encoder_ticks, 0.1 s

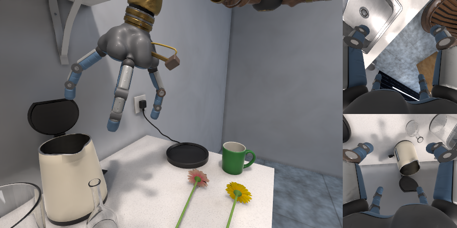R joints 16 96 -96 88 79 -70 29, 796 95 296, 35 14 -93, 63 70 34, 180, tips 0 -100 179, 99 0 179, 0 100 179, -99 0 179. L joints -9 104 83 117 -106 -90 -20, 420 620 393, 0 0 -100, 0 -100 0, 195, tips 0 110 179, 110 0 179, 0 -110 179, -110 0 179. Torso joints 488. Camera 470 365 392, 50 -81 -30, -85 -52 -2
2227,3143,953,3045,2944,1251,2375,180,0,-100,179,99,0,179,0,100,179,-99,0,179,1949,3232,2990,3385,847,1027,1824,195,0,110,179,110,0,179,0,-110,179,-110,0,179,488

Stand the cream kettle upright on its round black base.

2166,3106,935,2990,2866,1274,2473,180,0,-100,179,100,0,179,0,100,179,-100,0,179,1950,3228,2997,3387,854,1031,1823,195,0,110,179,110,0,179,0,-110,179,-110,0,179,494
